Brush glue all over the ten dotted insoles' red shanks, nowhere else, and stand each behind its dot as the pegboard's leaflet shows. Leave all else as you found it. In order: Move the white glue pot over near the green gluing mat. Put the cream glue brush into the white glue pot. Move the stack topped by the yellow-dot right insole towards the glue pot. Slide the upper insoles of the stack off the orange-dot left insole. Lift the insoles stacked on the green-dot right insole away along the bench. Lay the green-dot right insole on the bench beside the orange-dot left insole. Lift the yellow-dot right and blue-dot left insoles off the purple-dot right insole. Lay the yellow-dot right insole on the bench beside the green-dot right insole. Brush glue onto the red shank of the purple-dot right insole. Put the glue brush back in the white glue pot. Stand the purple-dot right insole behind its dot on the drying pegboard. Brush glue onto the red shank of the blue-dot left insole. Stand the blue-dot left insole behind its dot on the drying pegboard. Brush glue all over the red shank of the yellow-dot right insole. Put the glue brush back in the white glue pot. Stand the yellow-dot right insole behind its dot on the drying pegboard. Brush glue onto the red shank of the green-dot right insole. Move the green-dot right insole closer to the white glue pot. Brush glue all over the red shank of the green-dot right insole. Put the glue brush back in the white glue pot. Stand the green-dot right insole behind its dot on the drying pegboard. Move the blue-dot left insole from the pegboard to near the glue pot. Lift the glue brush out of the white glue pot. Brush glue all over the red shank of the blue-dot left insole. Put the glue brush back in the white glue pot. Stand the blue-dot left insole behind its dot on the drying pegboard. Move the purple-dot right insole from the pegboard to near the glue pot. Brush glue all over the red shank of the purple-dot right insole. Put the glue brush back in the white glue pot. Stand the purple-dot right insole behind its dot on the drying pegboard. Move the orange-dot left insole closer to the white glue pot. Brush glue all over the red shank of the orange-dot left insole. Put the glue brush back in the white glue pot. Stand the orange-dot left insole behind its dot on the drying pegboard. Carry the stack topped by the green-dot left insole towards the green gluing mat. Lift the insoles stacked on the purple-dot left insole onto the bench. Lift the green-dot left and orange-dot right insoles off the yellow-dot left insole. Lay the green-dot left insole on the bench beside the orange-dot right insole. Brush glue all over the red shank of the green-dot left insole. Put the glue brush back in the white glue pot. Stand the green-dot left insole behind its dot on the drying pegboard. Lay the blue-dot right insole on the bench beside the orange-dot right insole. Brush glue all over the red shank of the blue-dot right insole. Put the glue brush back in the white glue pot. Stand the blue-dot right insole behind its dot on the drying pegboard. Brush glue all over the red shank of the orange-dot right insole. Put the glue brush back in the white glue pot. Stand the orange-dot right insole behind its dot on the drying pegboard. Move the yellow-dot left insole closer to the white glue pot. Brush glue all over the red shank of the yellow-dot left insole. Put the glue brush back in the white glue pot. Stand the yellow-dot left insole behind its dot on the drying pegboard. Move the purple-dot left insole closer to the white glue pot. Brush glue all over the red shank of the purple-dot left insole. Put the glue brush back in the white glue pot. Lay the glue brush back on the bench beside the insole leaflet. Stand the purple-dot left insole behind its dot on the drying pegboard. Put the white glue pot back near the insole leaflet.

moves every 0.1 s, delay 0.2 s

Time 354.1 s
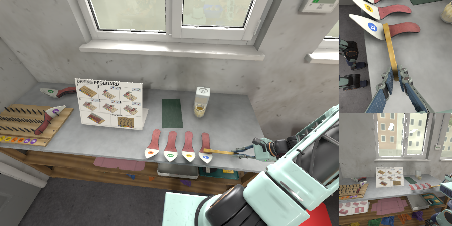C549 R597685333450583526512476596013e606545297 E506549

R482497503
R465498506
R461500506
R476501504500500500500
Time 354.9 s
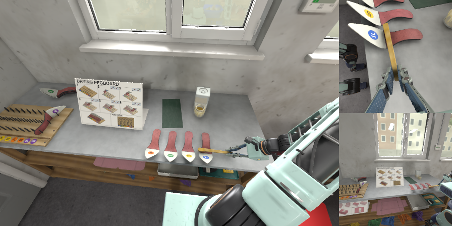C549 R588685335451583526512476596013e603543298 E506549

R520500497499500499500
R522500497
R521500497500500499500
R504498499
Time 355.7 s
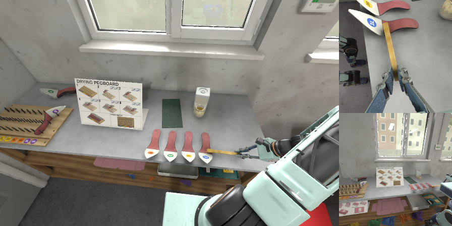C549 R598685334452584526511477597013e605544297 E506549

R497502500500500500500
R512502498
R519501497
R520500497
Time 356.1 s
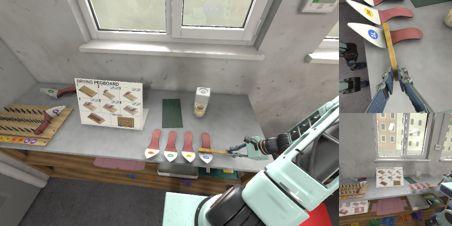C549 R588685335453584526511477597013e602542298 E506549

R519500497500501499500
R522500496
R522499497
R504498500
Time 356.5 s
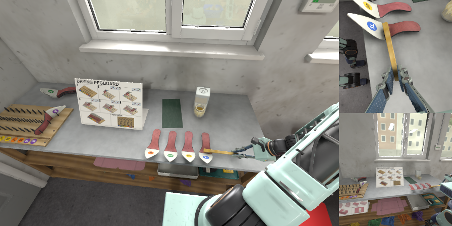C549 R597685333453584526512477597013e604543297 E506549

R481497503
R465498506500500499500
R462500506
R477502503
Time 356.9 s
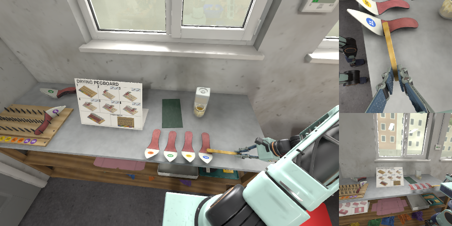C549 R598684333453584526512477596013e604543297 E506549

R497502500
R512501498500500500500
R518501497
R520500497
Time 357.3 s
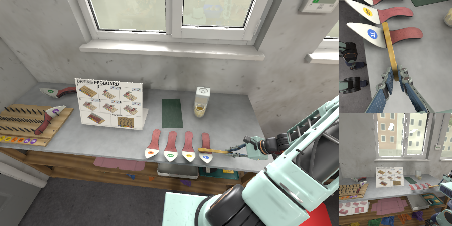C549 R588685335454585526512477597013e602541297 E506549

R520500497
R523500497500500499500
R521500497
R504498499
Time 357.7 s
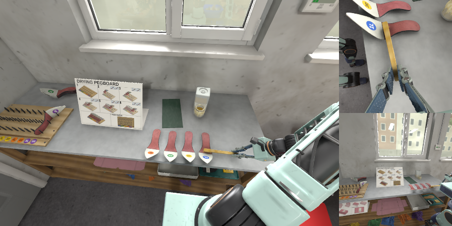C549 R597685334455585526512477597013e604543297 E506549

R481497503
R465498506
R461500506
R477502503
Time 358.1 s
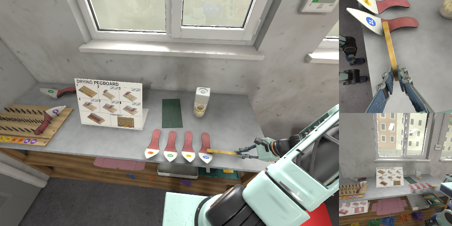C549 R598684333455585526512476596013e603542296 E506549

R497502500500500500500
R512502498
R518501497
R520500497
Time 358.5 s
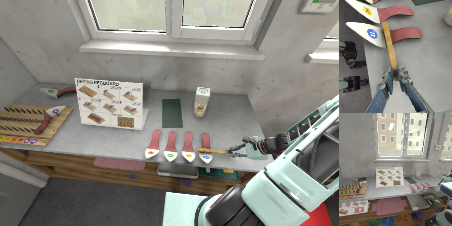C549 R588685335456586526511477597013e602540297 E506549

R520499497500500499500
R523500497
R522500497500501499500
R504498500
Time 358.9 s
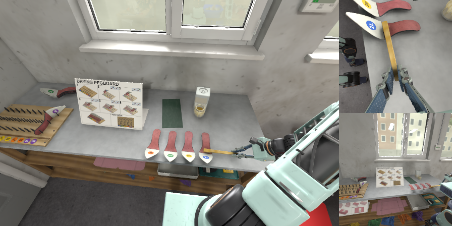C549 R596685334456586526511477597013e603542297 E506549

R482497503
R465498505
R461500506
R477502503
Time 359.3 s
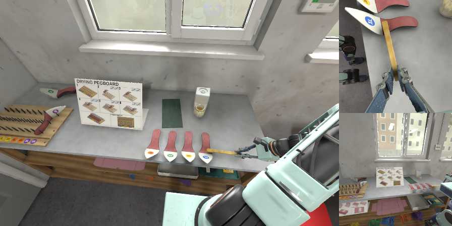C549 R598684334457586527512476596013e603541296 E506549

R497502500
R512501498500500500500
R518501497
R520500497
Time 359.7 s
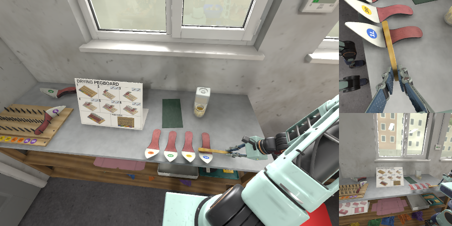C549 R588685335457586526512476596013e601540297 E506549

R520500497
R520500497500500499500
R520500497
R513500498
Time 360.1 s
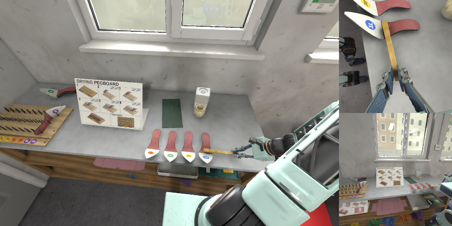C549 R596685334457587526512477596013e603541297 E506549

hold
hold
hold
hold
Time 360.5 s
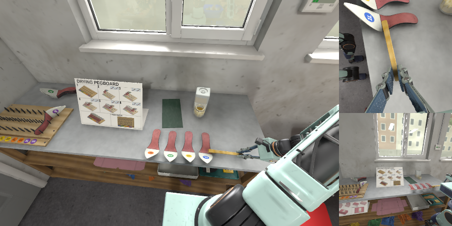C549 R602685333458587526512476596013e604542296 E506549

hold
hold
hold
R500492501
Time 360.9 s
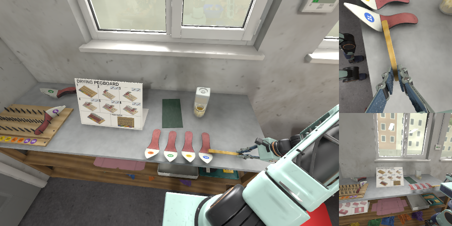C549 R602685333458587526512476596013e604542296 E506549

R499483503499500499500
R493475514498500498500
R487471527497499497500
R484471534496499496500
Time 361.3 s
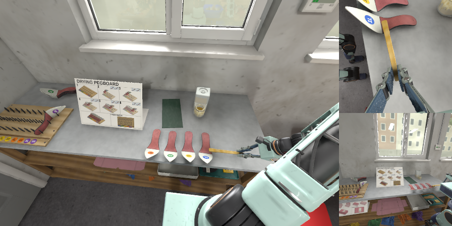C549 R602681333459587526512477597013e601539296 E506549

R483471537495500496500
R483471538495500496500
R483472538496500495500
R482472537496500495500
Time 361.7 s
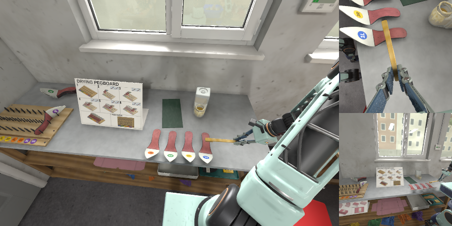C549 R596669347464591521510482598013e586530301 E506549

R482471537496500495500
R483472537496500495500
R483472537496500496500
R483472537496500496500
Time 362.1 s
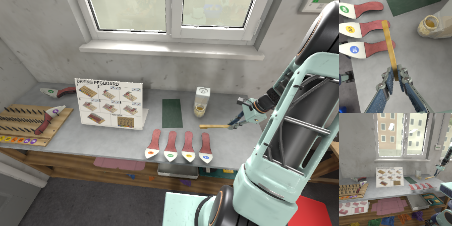C549 R588656363471595515509487599013e570525306 E506549

R483472537496500495500
R483472537496500495500
R483473536496499495500
R483472537496499495500
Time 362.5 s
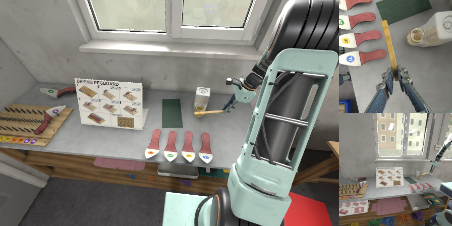C549 R581645378477597509508493599013e559526310 E506549

R484474534497500496500
R488480526498500497500
R492487517499500498500
R496495508
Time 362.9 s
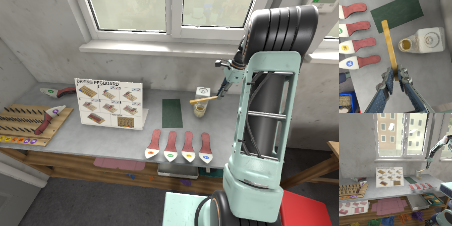C549 R573633393485599502506499600013e552530317 E506549

R499499502500500500500
hold
hold
hold
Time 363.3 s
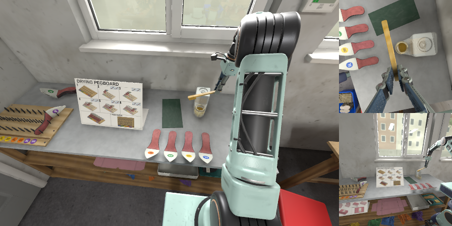C549 R570628400488599500507500600013e550533320 E506549

hold
hold
R499499503500500495500
R498499505499500490500
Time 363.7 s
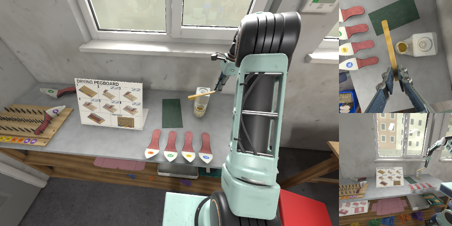C549 R570628400487599501507500600013e551533320 E506549

R497499506498500486500
R497499507498500483500
R498499508499501481500
R497498508499501481500
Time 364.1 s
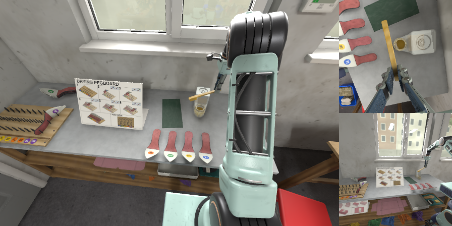C549 R569628401500600499506501600013e545533321 E506549

R497498507499500481500
R497499507498500481500
R497499508498500482500
R497499508499500482500
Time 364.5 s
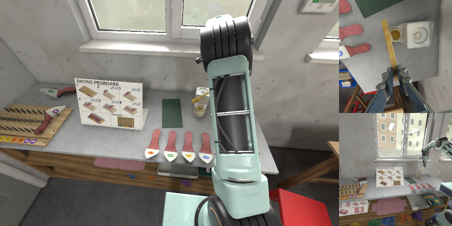C549 R568627405528596498507500600013e532537323 E506549

R497498507499500481500
R496499507498500482500
R496503507498500484500
R496508506499500486500
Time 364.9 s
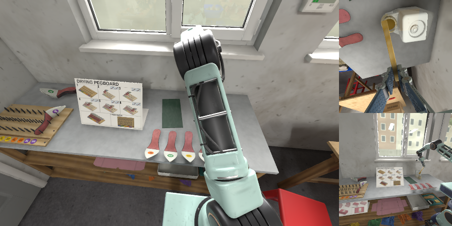C549 R567626408554584496507500600013e520545326 E506549

R496515504500500491500
R496523502500500498500
R499525500500499502500
R501523500501500504500
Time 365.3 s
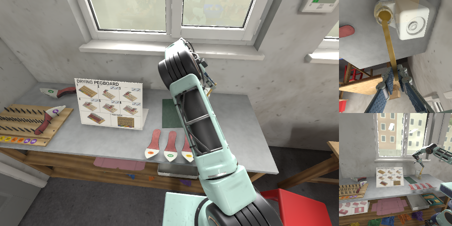C549 R565629410569572494508500600013e512556329 E506549

R502522500501500506500
R503522499500500508500
R505519499501500508500
R506516500501500508500
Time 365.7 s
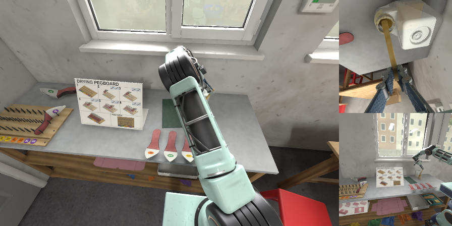C549 R565641410566575495508500600013e513558331 E506549

R507512499501499508500
R509510499501500508500
R509509499501500509500
R509509500501500509500
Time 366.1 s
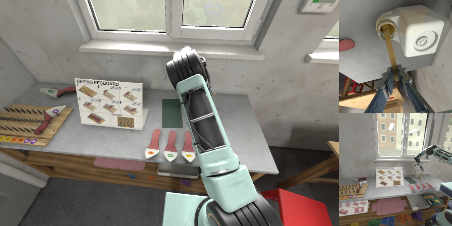C549 R568648410557582496507500600013e518557332 E506549

R508507500501500507500
R507506499501500506500
hold
R501501500500500501527
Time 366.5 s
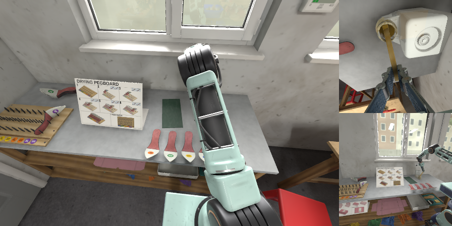C549 R571651410547588496508500600013e525554333 E506549

hold
R500500500
hold
hold
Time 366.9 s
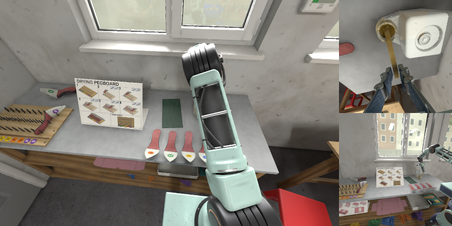C549 R572653410543590497508500600025e527554333 E506549

hold
hold
hold
hold
